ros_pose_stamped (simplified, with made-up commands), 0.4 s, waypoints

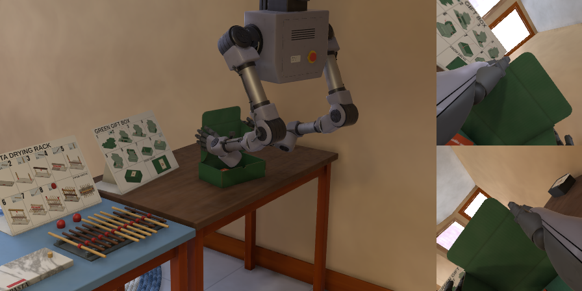R 335 -58 1003, 54 84 3, 84 -54 6, 28, tips 56 104 75, 30 143 97, 5 151 105, -20 145 98, -44 122 85. L 334 52 1003, 55 -84 3, -83 -55 -6, 30, tips 55 -104 74, 30 -143 97, 5 -153 102, -20 -144 98, -44 -122 85. Base. Camera -1650 1648 1707, 75 -60 -28, -62 -78 0
right_pose: {position: {x: 0.3350, y: -0.0582, z: 1.0026}, orientation: {x: -0.602, y: -0.353, z: -0.638, w: 0.325}}
right_gripper: {position: 0.0284}
right_thumb: {thumb_x: 0.0558, thumb_y: 0.1038, thumb_z: 0.0745}
right_index: {index_x: 0.0303, index_y: 0.1433, index_z: 0.0969}
right_middle: {middle_x: 0.0050, middle_y: 0.1511, middle_z: 0.1051}
right_ring: {ring_x: -0.0201, ring_y: 0.1450, ring_z: 0.0976}
right_little: {little_x: -0.0443, little_y: 0.1220, little_z: 0.0852}
left_pose: {position: {x: 0.3342, y: 0.0517, z: 1.0030}, orientation: {x: 0.605, y: -0.349, z: 0.640, w: 0.322}}
left_gripper: {position: 0.0295}
left_thumb: {thumb_x: 0.0554, thumb_y: -0.1036, thumb_z: 0.0744}
left_index: {index_x: 0.0302, index_y: -0.1429, index_z: 0.0974}
left_middle: {middle_x: 0.0050, middle_y: -0.1535, middle_z: 0.1018}
left_ring: {ring_x: -0.0201, ring_y: -0.1445, ring_z: 0.0978}
left_little: {little_x: -0.0443, little_y: -0.1220, little_z: 0.0851}
base: {forward: 0.0000, left: 0.0000, turn_left: 0.000}

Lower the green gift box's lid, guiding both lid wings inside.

right_pose: {position: {x: 0.3349, y: -0.0466, z: 1.0026}, orientation: {x: -0.600, y: -0.354, z: -0.639, w: 0.327}}
right_thumb: {thumb_x: 0.0558, thumb_y: 0.1036, thumb_z: 0.0747}
right_index: {index_x: 0.0301, index_y: 0.1427, index_z: 0.0975}
right_middle: {middle_x: 0.0050, middle_y: 0.1543, middle_z: 0.1005}
right_ring: {ring_x: -0.0200, ring_y: 0.1446, ring_z: 0.0969}
right_little: {little_x: -0.0442, little_y: 0.1217, little_z: 0.0855}
left_pose: {position: {x: 0.3342, y: 0.0400, z: 1.0029}, orientation: {x: 0.603, y: -0.349, z: 0.641, w: 0.322}}
left_gripper: {position: 0.0303}
left_thumb: {thumb_x: 0.0564, thumb_y: -0.1037, thumb_z: 0.0752}
left_index: {index_x: 0.0304, index_y: -0.1428, index_z: 0.0975}
left_middle: {middle_x: 0.0050, middle_y: -0.1536, middle_z: 0.1018}
left_ring: {ring_x: -0.0205, ring_y: -0.1442, ring_z: 0.0977}
left_little: {little_x: -0.0444, little_y: -0.1215, little_z: 0.0854}
base: {forward: -0.0001, left: -0.0001, turn_left: 0.000}
